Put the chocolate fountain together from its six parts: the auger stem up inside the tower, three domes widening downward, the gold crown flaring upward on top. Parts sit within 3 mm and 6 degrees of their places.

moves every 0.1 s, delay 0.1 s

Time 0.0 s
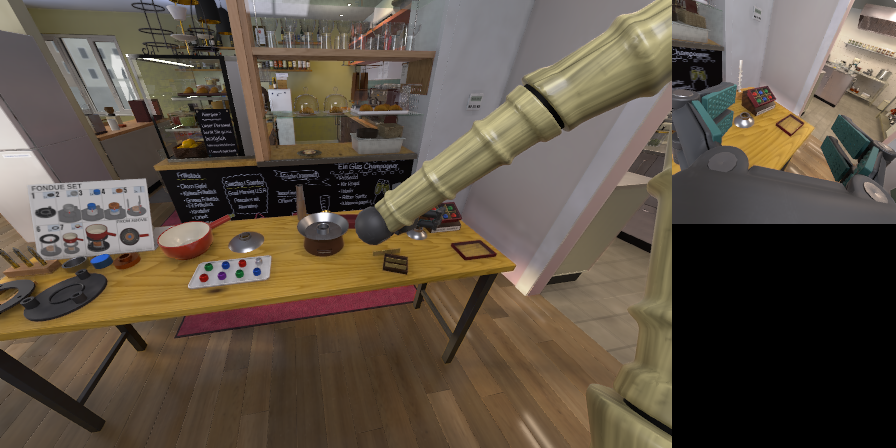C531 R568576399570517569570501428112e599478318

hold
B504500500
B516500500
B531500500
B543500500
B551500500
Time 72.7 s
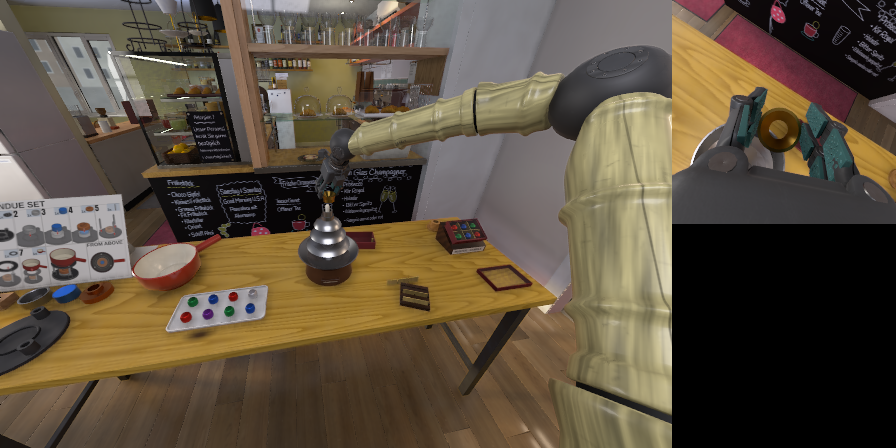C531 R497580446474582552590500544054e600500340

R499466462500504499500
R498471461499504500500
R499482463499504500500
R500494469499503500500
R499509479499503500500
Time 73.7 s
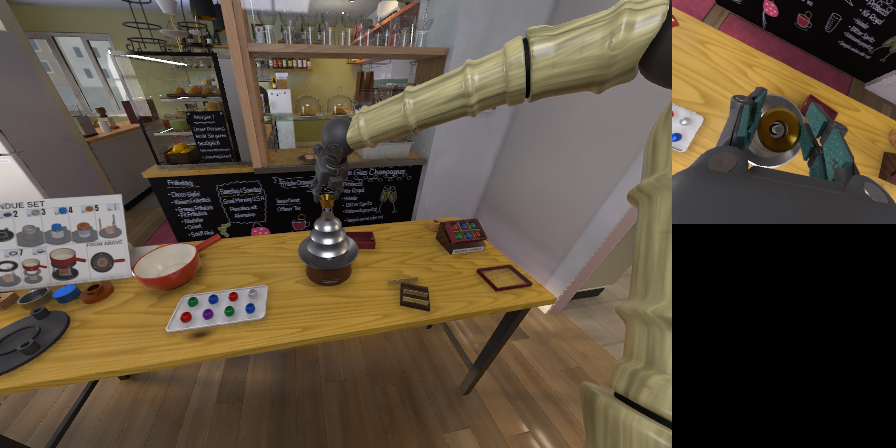C531 R497573418481582554594500534054e602485324

R500503500
R500502500
hold
hold
hold
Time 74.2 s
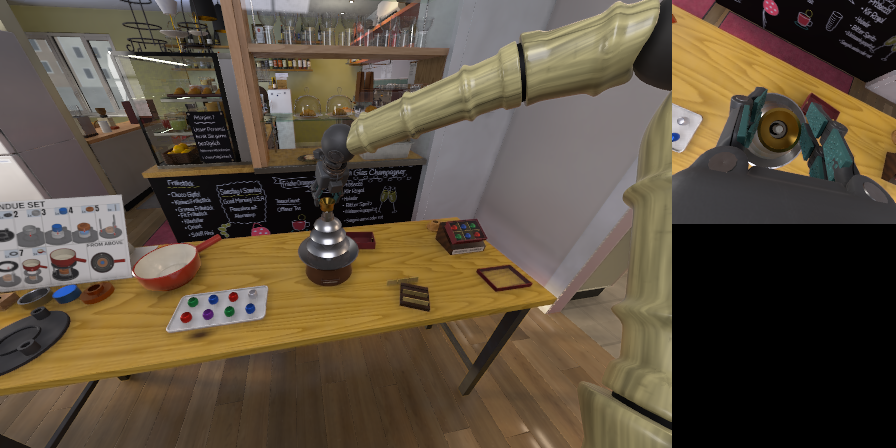C531 R497575418481582554594500534054e602485325

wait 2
R500503500
R500506500
R500507500
R500506500
R500505500
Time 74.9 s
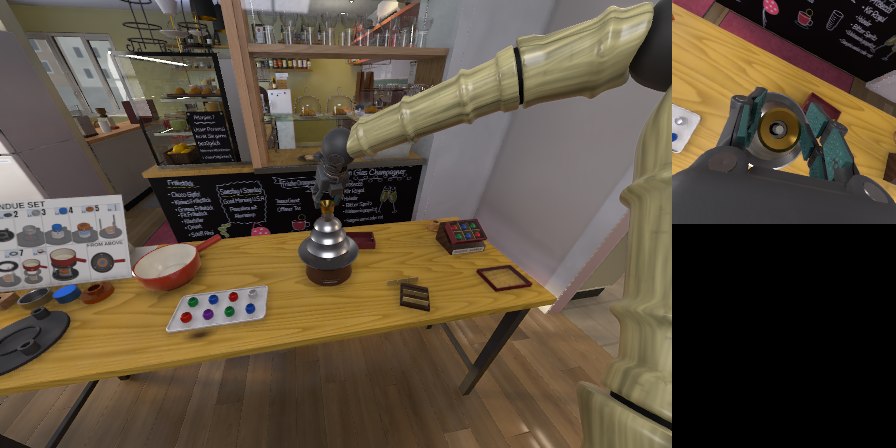C531 R497577418481582554594500534054e602485325

R500505499
R500505499
R499504500
R499502500
hold
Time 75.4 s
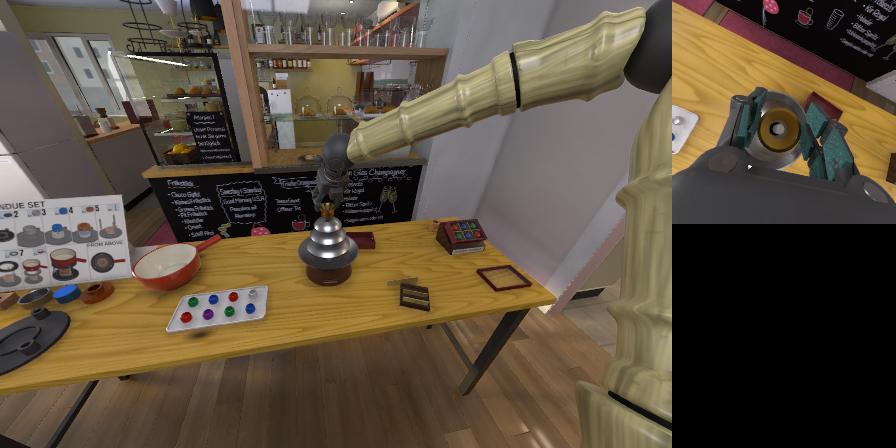C531 R497580419481582554594500534054e601486326

hold
R500501500500500500536
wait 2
R499500499
R499500499
hold
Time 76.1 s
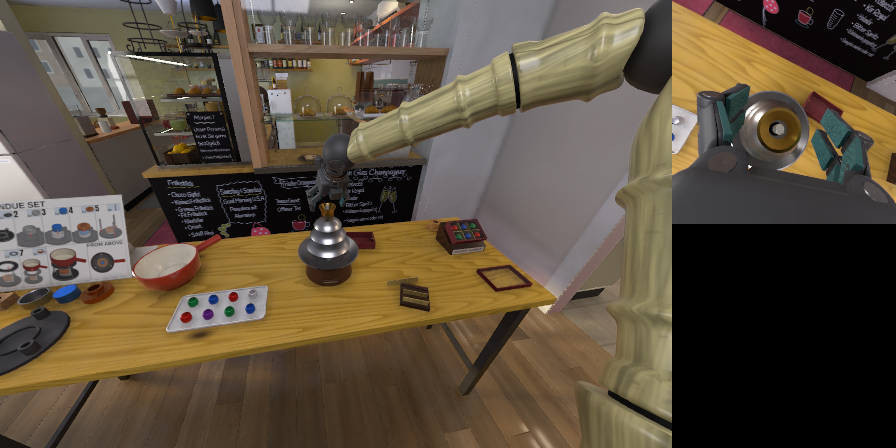C531 R497580418480582554594500534090e601486326

hold
hold
R500499499
R500497499
R500492498
R501484496
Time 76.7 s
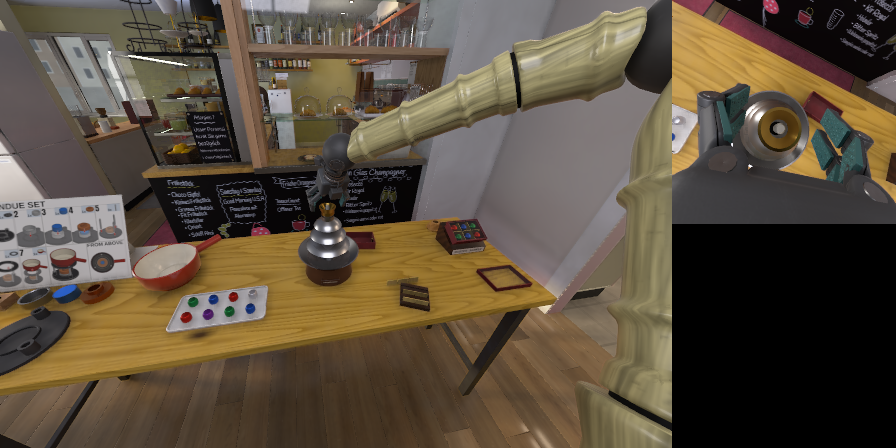C531 R497579418481582554594500534090e601486326

R502477493
R504471490
R506471485
R508473477
R510477468
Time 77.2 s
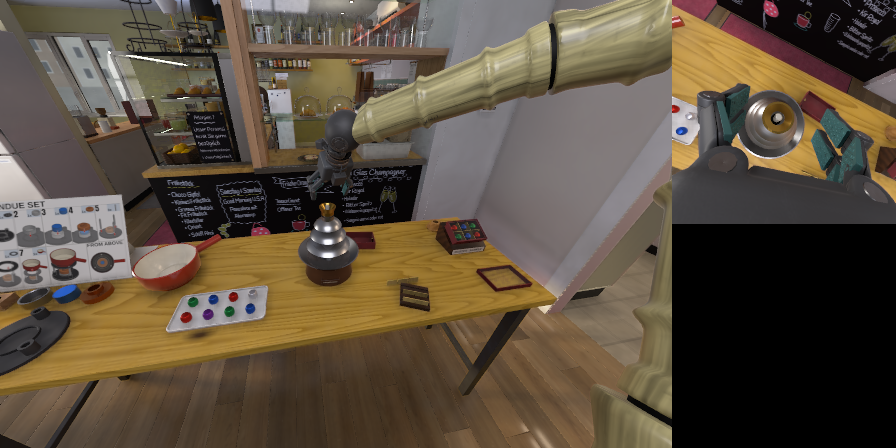C531 R499567414480582554594500534090e606483320

R513481462
R513486463
R512489468
R508493476
R505495485e512503493
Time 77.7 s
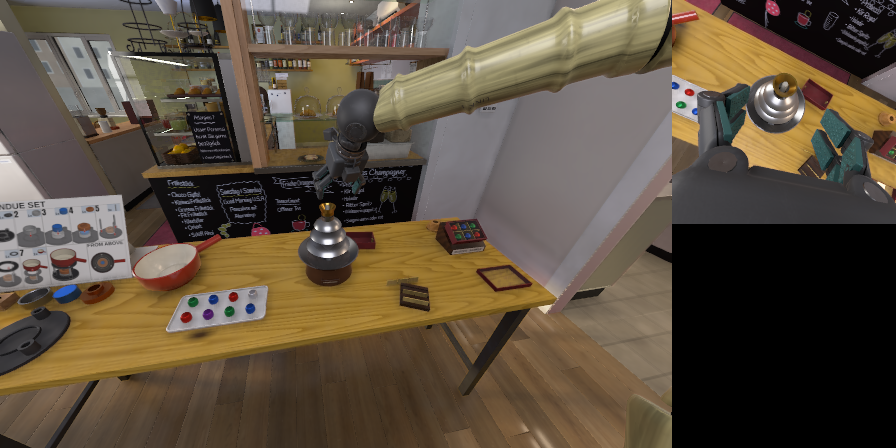C531 R506557394480581554594500534090e618479306

R502498492e508506500
hold
hold
hold
hold
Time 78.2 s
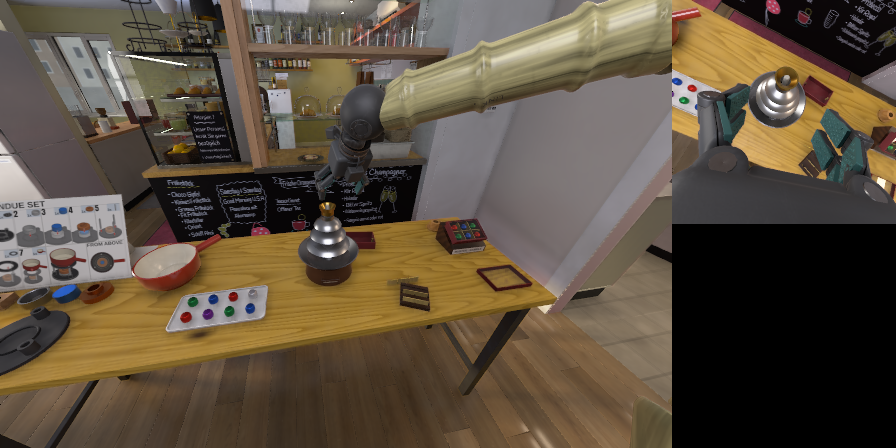C531 R507556391480582554594500534090e621480304

hold
hold
hold
hold
hold
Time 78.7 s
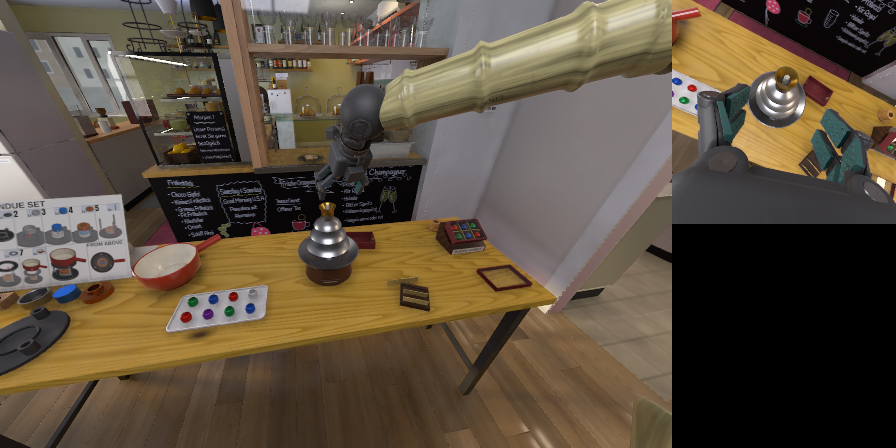C531 R507556391481582554594500534090e621480304

hold
hold
hold
hold
hold
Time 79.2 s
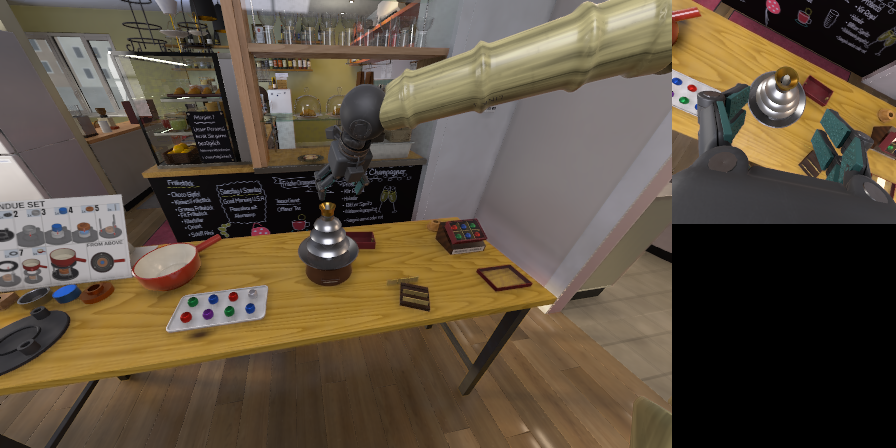C531 R507556391481582554594500534090e621480304

done
